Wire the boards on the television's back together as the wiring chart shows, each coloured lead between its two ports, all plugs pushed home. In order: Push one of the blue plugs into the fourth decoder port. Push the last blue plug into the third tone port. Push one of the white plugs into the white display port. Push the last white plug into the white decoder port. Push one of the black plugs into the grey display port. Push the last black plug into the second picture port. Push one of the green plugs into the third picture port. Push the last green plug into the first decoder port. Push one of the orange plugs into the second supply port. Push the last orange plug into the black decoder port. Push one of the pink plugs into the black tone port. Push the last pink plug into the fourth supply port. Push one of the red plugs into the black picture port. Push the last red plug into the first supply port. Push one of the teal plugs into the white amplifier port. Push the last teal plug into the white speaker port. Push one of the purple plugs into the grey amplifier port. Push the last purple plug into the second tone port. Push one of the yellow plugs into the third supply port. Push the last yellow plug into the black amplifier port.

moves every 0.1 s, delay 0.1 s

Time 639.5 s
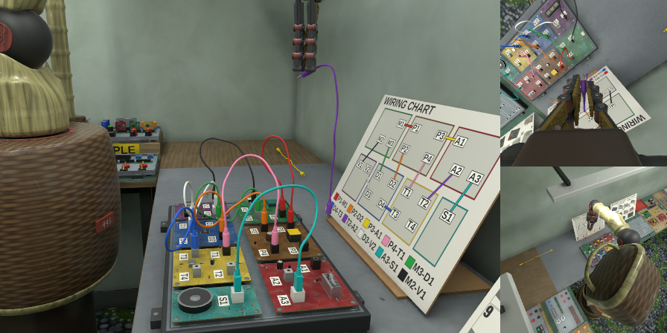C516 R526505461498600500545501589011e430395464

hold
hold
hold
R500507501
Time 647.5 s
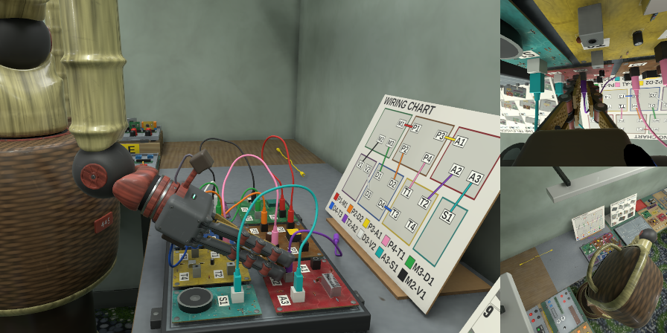C516 R508574389587549499502499600010e439437399

R499501501
R499499501500500502511
hold
R499498501
hold
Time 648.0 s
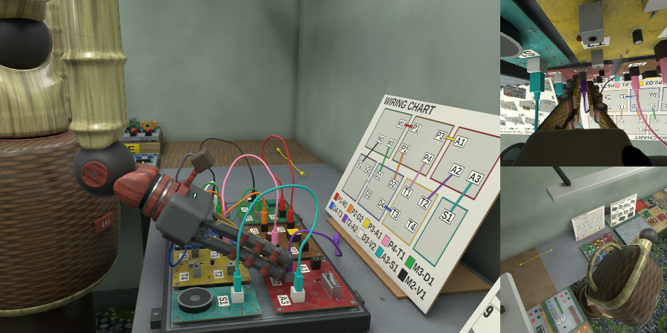C516 R508574389587550500501498600010e439436400

hold
hold
R498497501
R492493502
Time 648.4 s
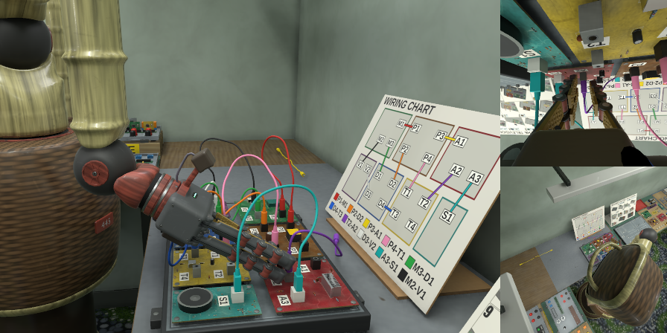C516 R508574389586550499502498600021e439435400

R486486502
R481474501
R479462501
R484449501
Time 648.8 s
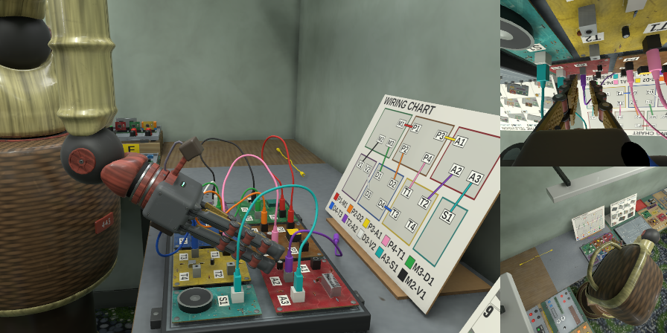C516 R503569389586550499502499600021e434430401

R491441502499498499497
R497444501494491498500
R501452501488483497500
R505460502483477496500
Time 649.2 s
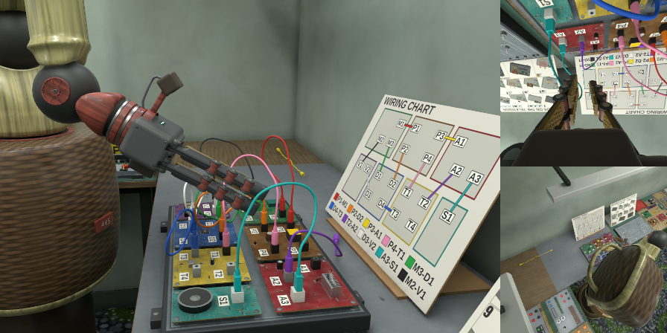C516 R498546390587549502497503600021e421411411

R508466505481474495500
R512473511481473494500
R515480516480473494500
R518487518480473493500
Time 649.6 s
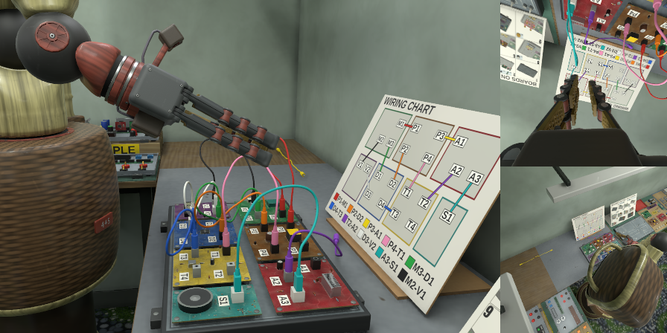C516 R501532392586546520463530588018e416405415

R518492518481474492500
R518496518481474491500
R517497518481474490500
R517498518481474489500
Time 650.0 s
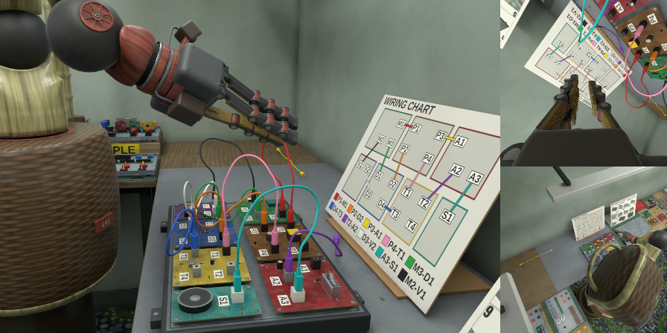C516 R510528399579546540439557555018e421407415

R517498518481475489500
R517497517482475489500
R517497517482475489500
R517497517482475488500
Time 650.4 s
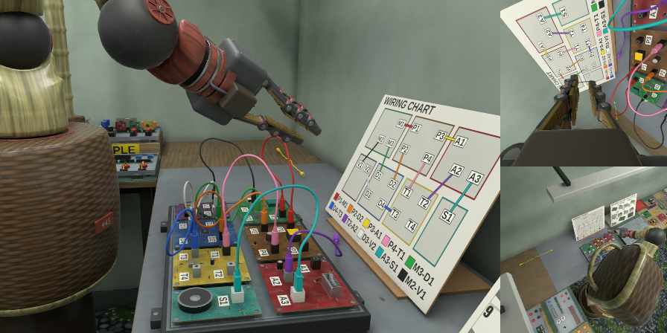C516 R517528406568547556437577511018e428411414

R516497518483475488500
R516497518483474488500
R517497518483474487500
R517498518484474487500
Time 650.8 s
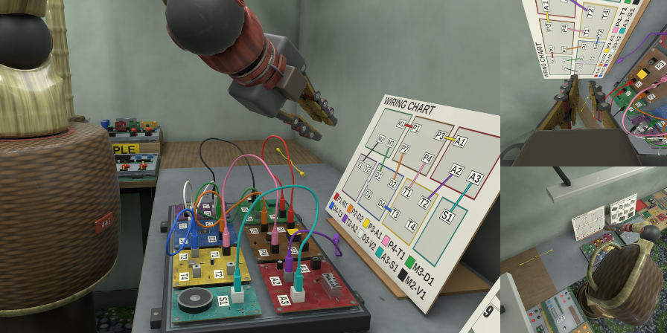C516 R525528413552553567457584468018e435414416

R517497518485474487500
R517498518485474487500
R517499519486474486500
R516503519486474486500
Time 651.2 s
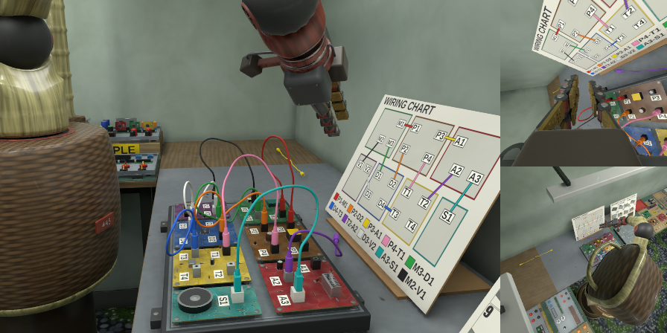C516 R533527421535560572493578438018e444417419

R516506518486474487500
R514511516486473487500
R512516514487473487500
R508521511488473487500
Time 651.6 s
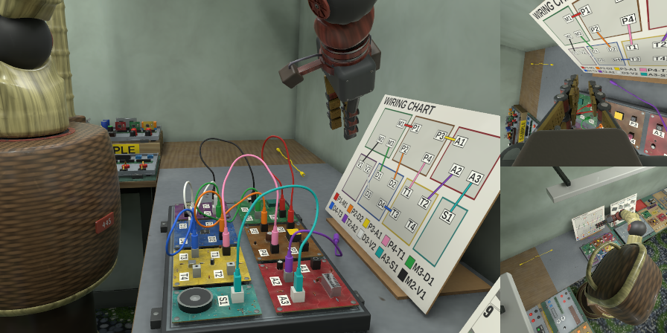C516 R540531428519570569536561429018e452422424

R505523508488472487500
R503525504488472488500
R501528502488472488500
R500531502488472488500
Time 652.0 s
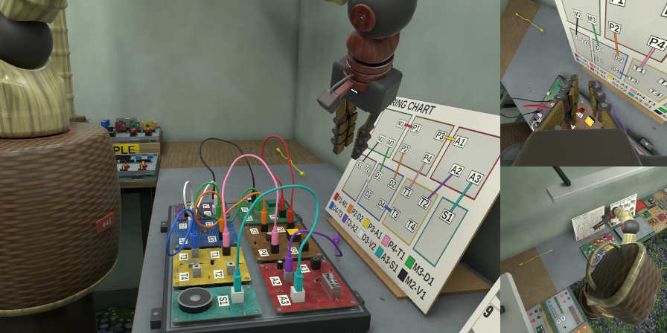C516 R543542431505579561573539444018e460429428

R500534503489474490500
R500542504491481493500
R498550506495489495500
R498549509498495497500
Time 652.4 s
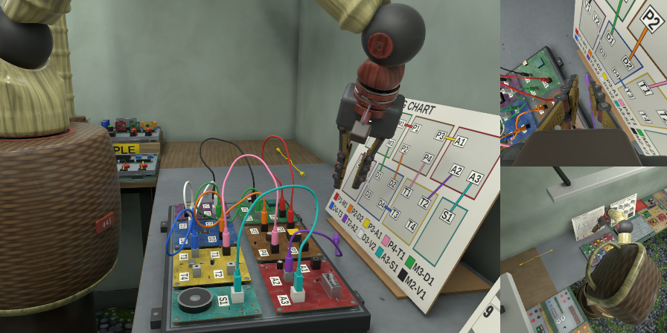C516 R544558432496587549594520472018e467436431

R498542511
R497532512
R497521510
R498508505
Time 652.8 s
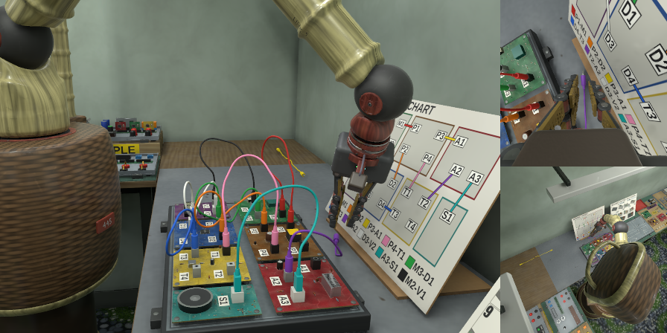C516 R544577437495588547596518477018e472446432

R498501501
hold
hold
hold
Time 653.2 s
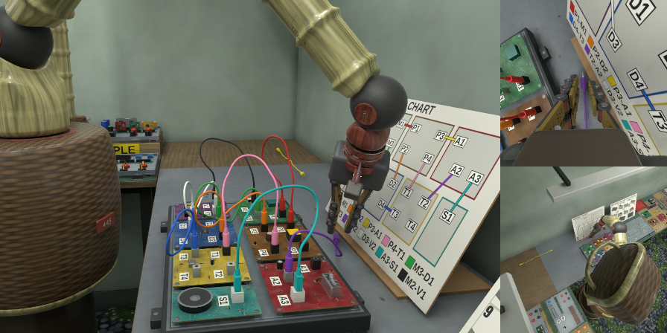C516 R543580438496588547596517476018e473447433

R499501500502500500500
R498503500505499499500
R498504500505499499500
R498503500503499499500
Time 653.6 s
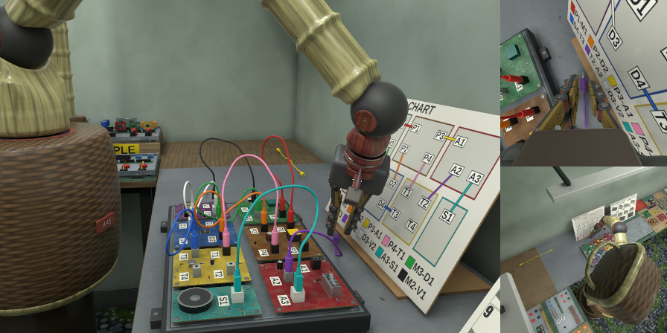C516 R543582438496586551596518477018e473449431

R499502502
R498503502
R498503502
R498503502
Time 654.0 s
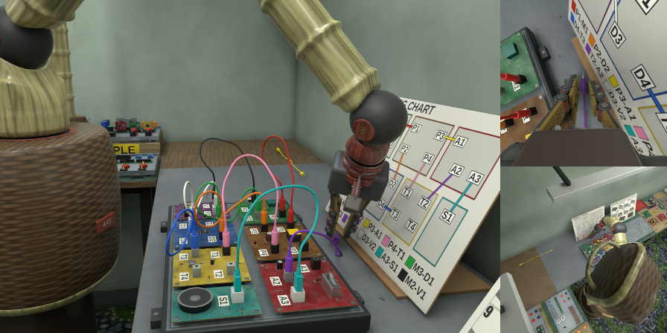C516 R543584439496585552596518478018e474451431

R499503502
R499503503
R499502504
R499502504
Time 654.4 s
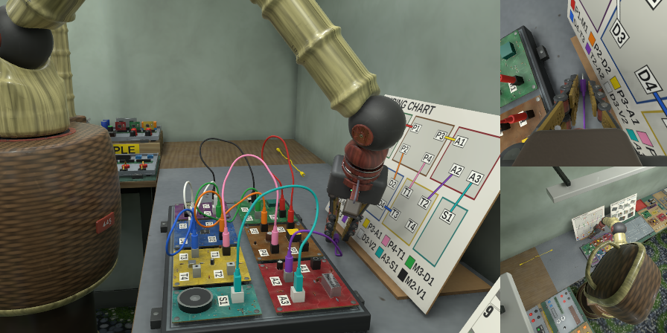C516 R543585440496585552596518478018e474452431

R499503504
R499504504
R499499500
hold
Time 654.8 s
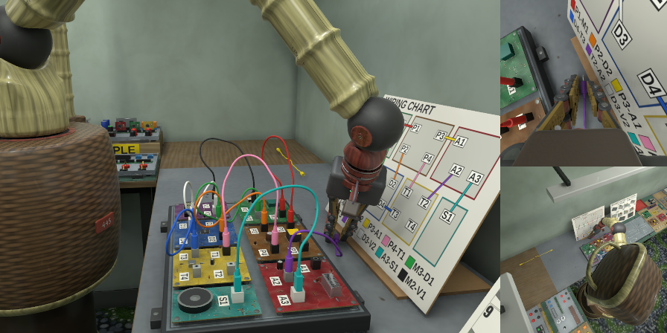C516 R543586441496585552596518478018e475453432

hold
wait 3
R499500500500500500489
R499501500
hold
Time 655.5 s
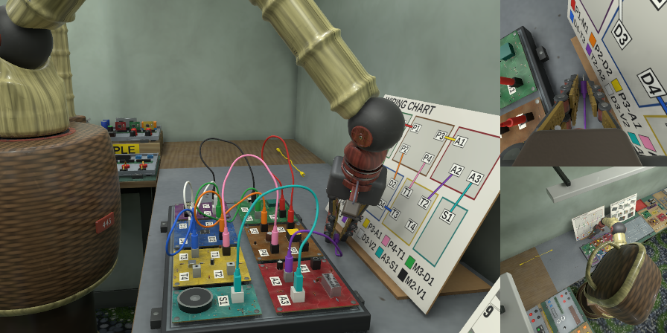C516 R543586441496585552596518478018e475453432

hold
hold
hold
hold
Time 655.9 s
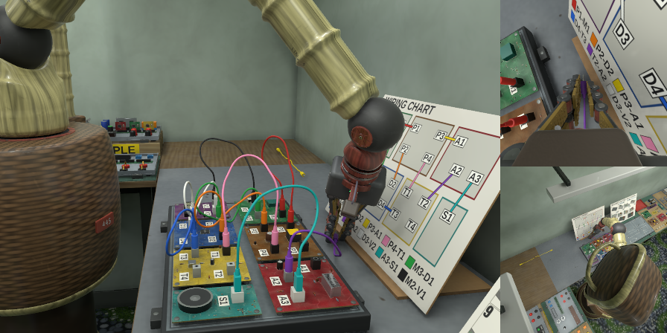C516 R542586441495585552596518478011e475453432

hold
R499490498
R497478497
R494462495499501502500
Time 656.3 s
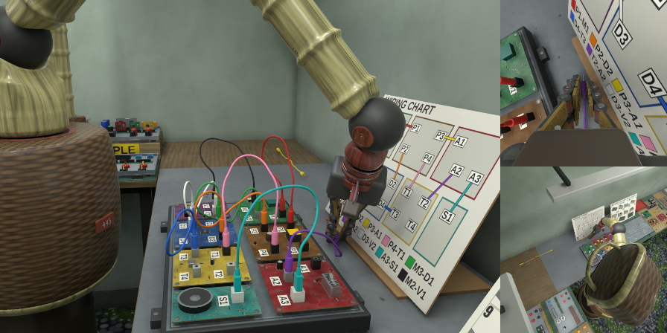C516 R543585441495585552596518478010e474452431

R492452494498501506500
R490444491497502512500
R489441489495503518500
R489440488492504522500
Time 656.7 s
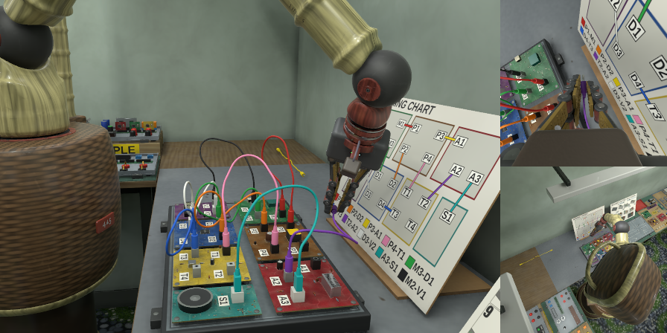C516 R540567438490586549594525475010e469440433

R488441488489505524500
R487444487486506524500
R484448485483506524500
R478457480481506524500
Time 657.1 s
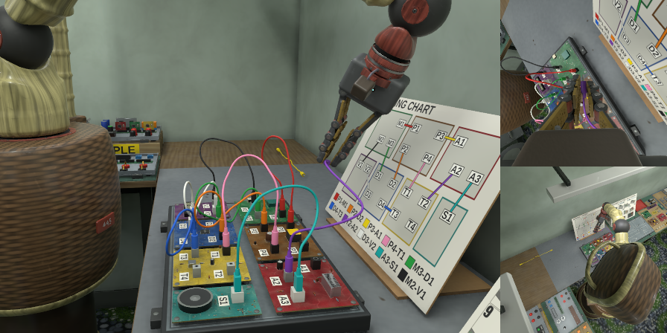C516 R535542433465586537579548462010e469434437

R472467474479506523500
R467479469477506521500
R464489466475506519500
R462496465474506517500
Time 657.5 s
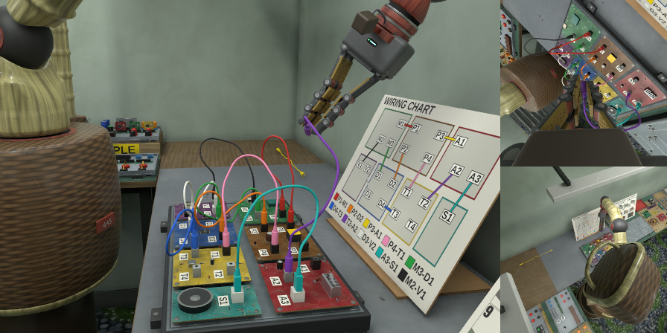C516 R525528422441579516557555439010e470434439

R462499465472506515500
R462502465471505513500
R462507465471504511500
R466521468472503509500
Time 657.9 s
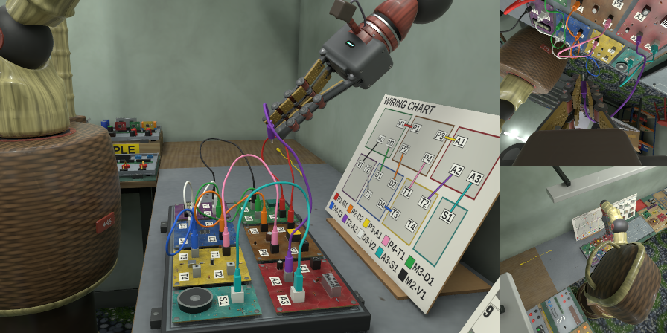C516 R509528407426566493540536416010e469433440

R472536474473502507500
R483551484477501506500
R492558493484500504500
R496557497491500501500
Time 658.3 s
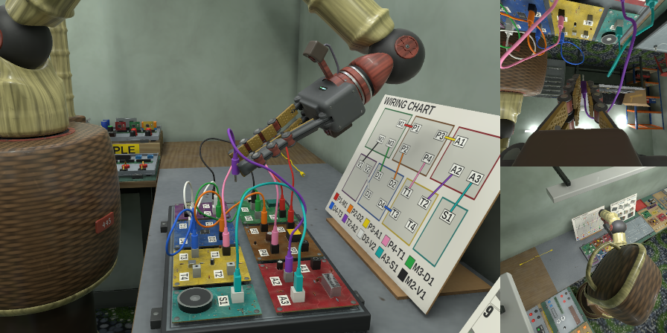C516 R497542397418551474534506406010e473442439

R496549498
R496536499
R497524499
R498512499
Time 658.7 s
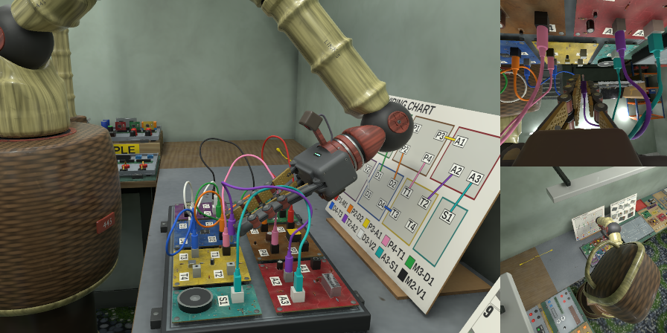C516 R496564396417547470534499406010e480457438

hold
hold
hold
R499499500500500500490
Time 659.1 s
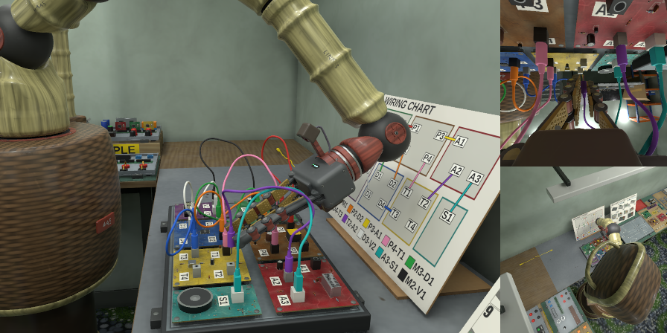C516 R496567396418548470534499406010e480459438

R499501499
R498503498500500499500
R498504498
R498504498500500499500
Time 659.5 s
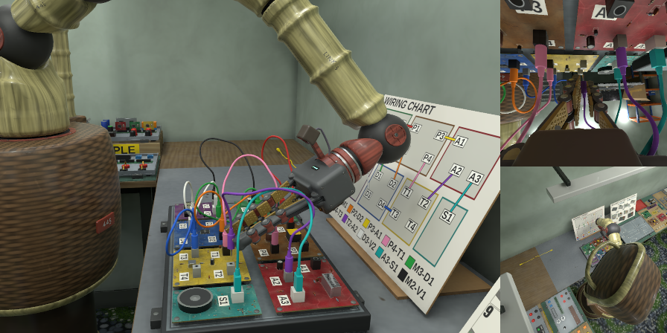C516 R496568395418549470534499406010e480460437

R498504499
R499503499
R499503500
R499503500
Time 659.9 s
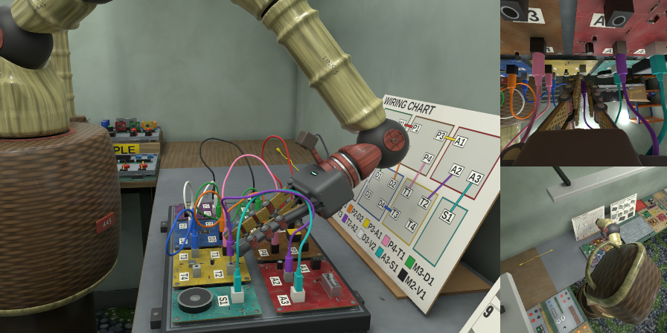C516 R496571395418549470534498406010e481461437

R498504500
R498504500
R498505500500500499500
R498506500
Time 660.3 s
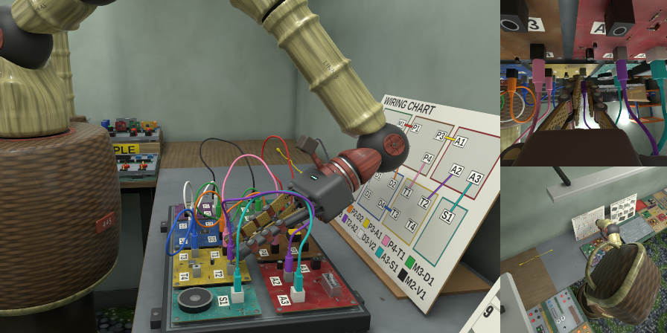C516 R496572395418549470534498406010e481463437

R498506500
R498507499
R498508500
R498507500
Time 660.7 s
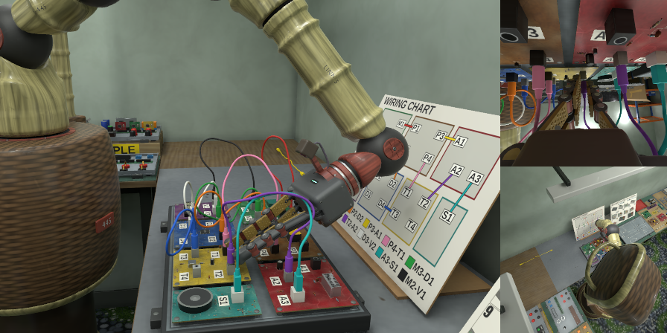C516 R496574395418549469534498406010e482465437

hold
hold
hold
R498502499
R499499499501500499512
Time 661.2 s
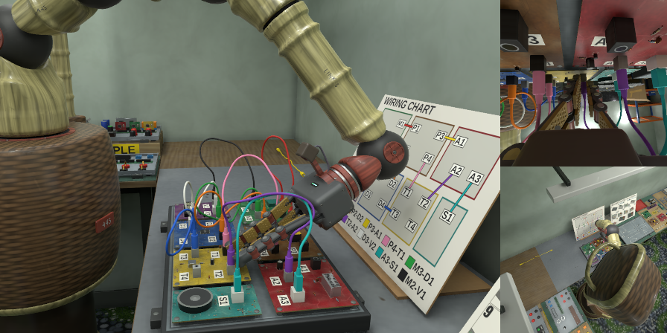C516 R496575395418548469534497406010e482466437

hold
hold
hold
R498498500
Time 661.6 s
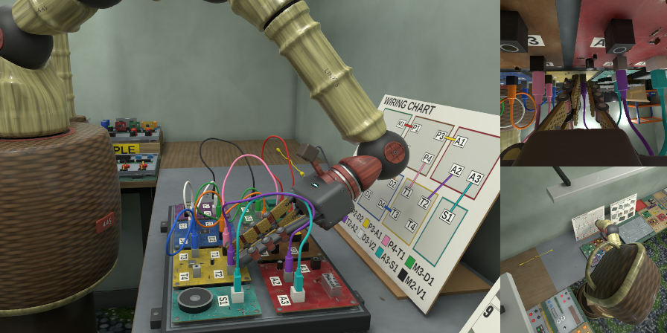C516 R496575395418549470534498406016e482465437

hold
R499497501
R506492502
R513485505
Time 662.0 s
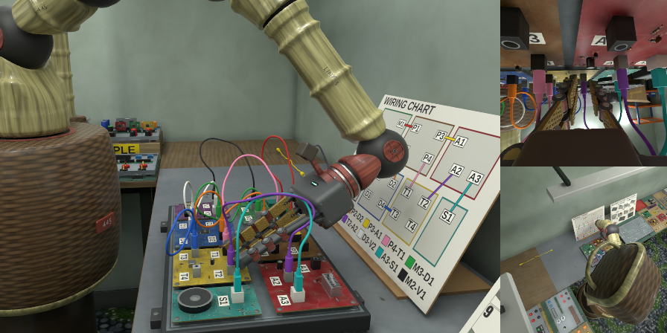C516 R496574395418549470534498406022e482465437

R517473507
R517462507
R512448505
R506439503499501499500
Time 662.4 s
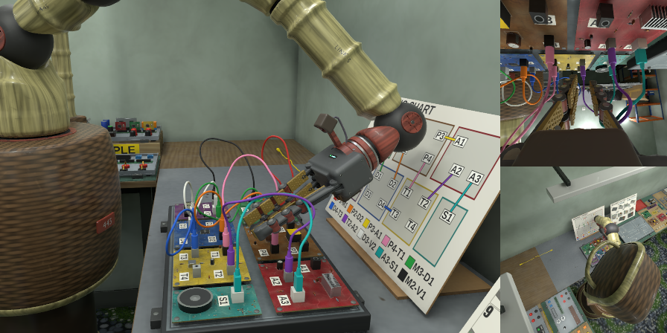C516 R504562398419549469534498406022e482461440

R502435504495501496500
R500438509491501493500
R502448525487502491500
R506462542484502489500
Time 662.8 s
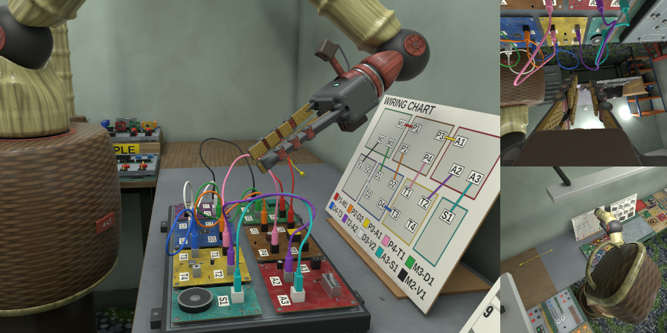C516 R506535401423553465532486406022e474441444

R508480554483502487500
R509492559483503485500
R508498559483504484500
R508498557484504482500
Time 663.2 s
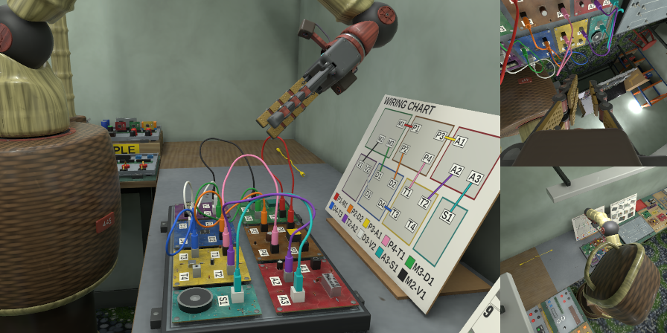C516 R510528425433558453523456413022e468429460

R507498556485504481500
R507498557486505479500
R507498557487506478500
R507498556489506478500
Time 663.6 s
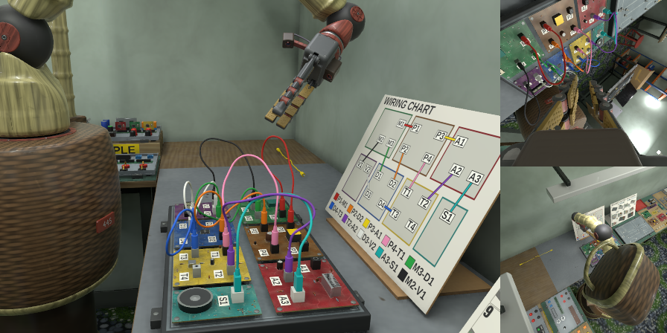C516 R513527451448563442501433426022e463424476

R507500555490506477500
R507502554491506476500
R507506554492507475500
R506510554494508474500
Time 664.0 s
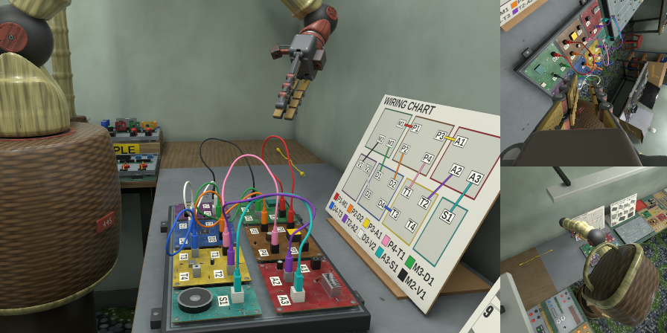C516 R517528475467568435470427439022e457421491

R506515553496508474500
R507517551498508474500
R507519551499508475500
R506519551501508475500
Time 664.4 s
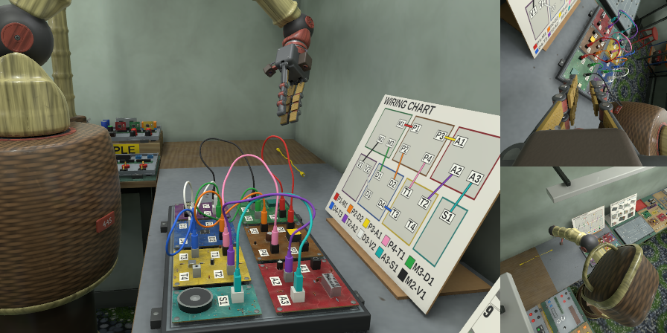C516 R521535499487573433437441449022e453423503

R506520552503509475500
R507519552505509476500
R507520552506509477500
R508520552507509477500
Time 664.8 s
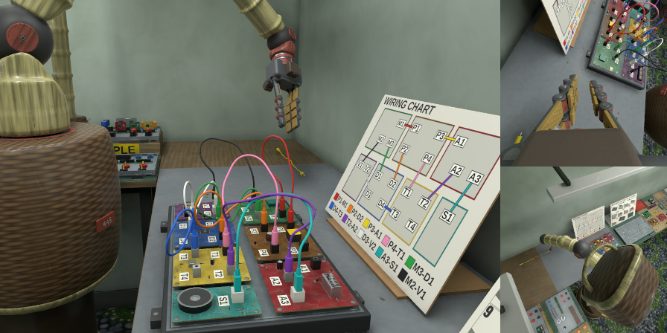C516 R524545522505577436414470458022e450429515

R508521553508509479500
R508522554509508480500
R508522554510508481500
R508524553511508483500
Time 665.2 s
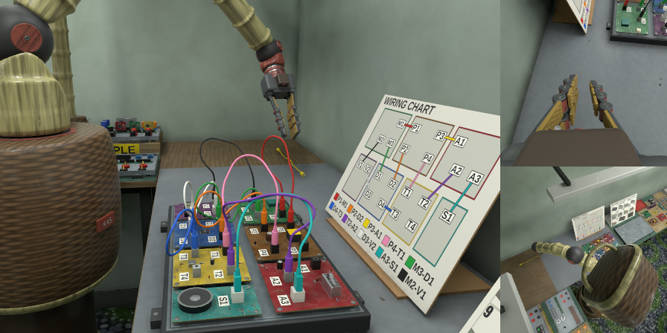C516 R528554546522579443405503469022e448437526

R509530549511507485500
R509535542510507487500
R511539523508505490500
R513539503506502493500
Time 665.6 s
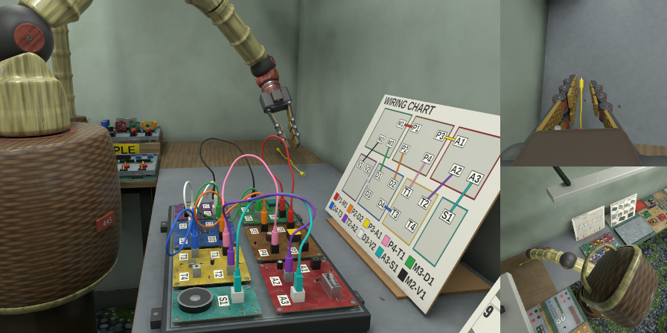C516 R531569567532581451405526482022e448451537

R511531490504501497500
R508520488502500499500
R504509492
hold
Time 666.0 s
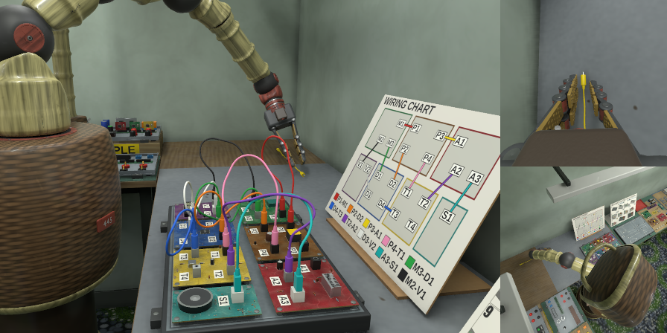C516 R536581564534581453406531485022e452460537

hold
hold
R501500496501500500500
R502500495
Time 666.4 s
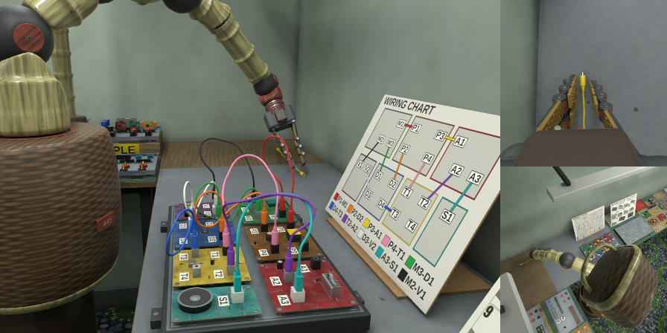C516 R536581564535582454406531485022e452460537

R502500494501501500500
R501501496
R500501498
R500501499
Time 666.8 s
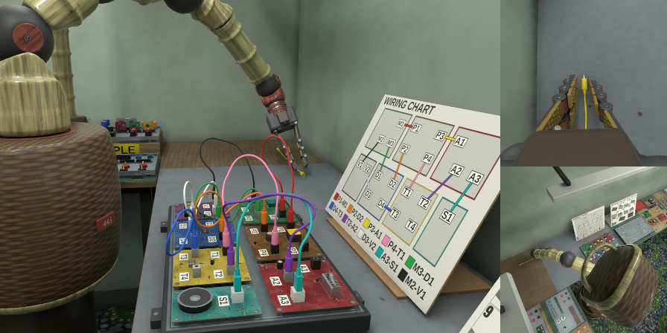C516 R537583562534582454406531486022e453460536

R500501499
R500502498
R501501498
R501501497
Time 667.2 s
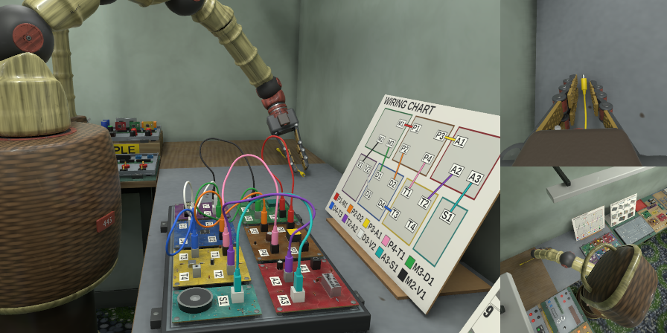C516 R538584562534582454406531486022e453462536

R500501496
R500501495
R500500495
R500500496
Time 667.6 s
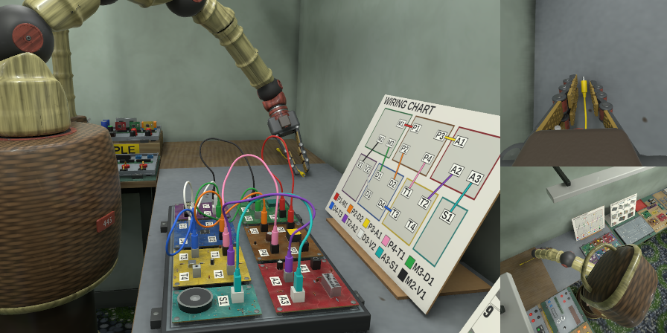C516 R539586561534582454406531486022e454462536

R501501495
R501502494
R498498500
R498498501
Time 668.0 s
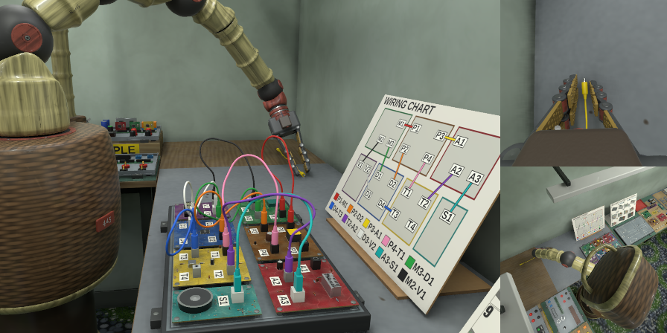C516 R539586560534582455406531486022e455462535

hold
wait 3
R499500499500500500486
R499501499
hold
